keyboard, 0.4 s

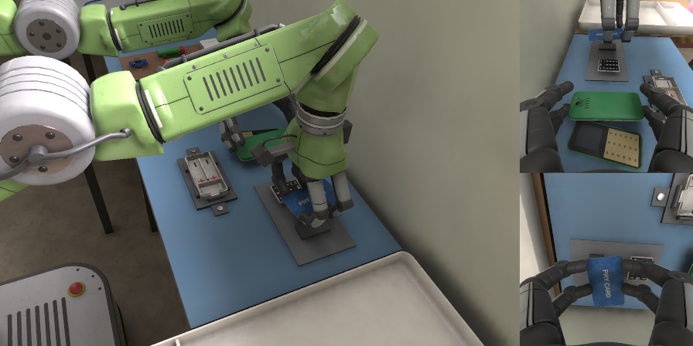R 90 461 402, 0 100 -3, -47 2 88, 39, tips 18 -30 131, 18 25 131, -18 27 130, -18 -27 131. L 36 466 563, 32 57 -76, -92 -1 -40, 92, tips 18 54 146, 18 -54 146, -18 -61 146, -18 61 145. Base. Camera 513, 4 71 71, 100 -5 0

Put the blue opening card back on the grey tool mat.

R> d7 r1 s13 i1 e7 x14 L> d8 f14 s20 i2 j1
